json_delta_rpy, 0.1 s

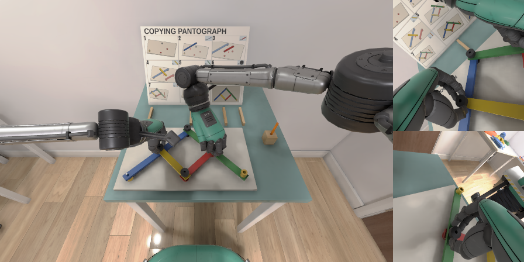R 441 -50 58, 0 0 -100, -86 -51 0, 19, tips 14 29 124, 24 64 125, 6 63 125, -10 40 66, -22 39 59. L 440 119 58, -1 1 -100, -99 16 1, 16, tips 15 -32 123, 23 -63 125, 6 -62 124, -10 -40 63, -21 -39 57. Base. Head 0 40. Camera 156 0 473, 64 0 -77, 0 -100 0

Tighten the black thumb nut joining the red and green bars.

{"right": {"position": {"x": 0.0, "y": -0.3, "z": -0.3}, "rotation": {"roll": -0.1, "pitch": 0.1, "yaw": -11.3}, "grip": 0.01, "thumb": {"thumb_x": 0.9, "thumb_y": 5.4, "thumb_z": -2.9}, "index": {"index_x": -0.5, "index_y": -3.0, "index_z": -1.5}, "middle": {"middle_x": -0.1, "middle_y": -3.0, "middle_z": -1.7}}, "left": {"position": {"x": -0.2, "y": 0.4, "z": -0.1}, "rotation": {"roll": -0.1, "pitch": 0.1, "yaw": -8.9}, "grip": 0.01, "thumb": {"thumb_x": 0.5, "thumb_y": 1.1, "thumb_z": 1.1}, "index": {"index_x": -0.1, "index_y": 1.0, "index_z": 0.3}, "little": {"little_x": -0.4, "little_y": -0.5, "little_z": -1.1}}}
